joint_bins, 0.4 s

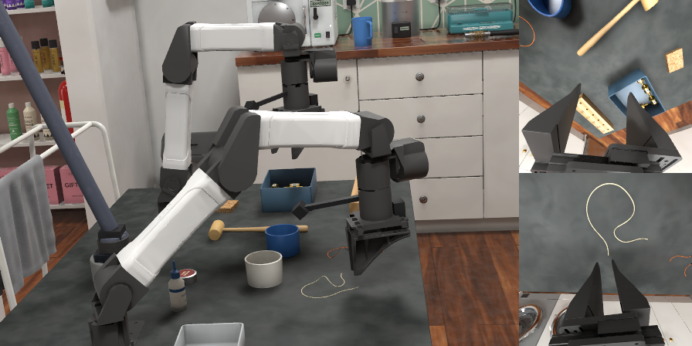R joints 23 51 48 79 90 13, 464 -121 46, 3 1 -100, -17 99 0, 21. L joints 3 9 85 86 90 40, 333 257 167, 0 -1 -100, -61 79 -1, 75. Camera 420 -1452 612, -8 96 -28, 99 6 -8

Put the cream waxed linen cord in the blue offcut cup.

128 139 135 122 126 135 60 128 128 128 128 128 128 255
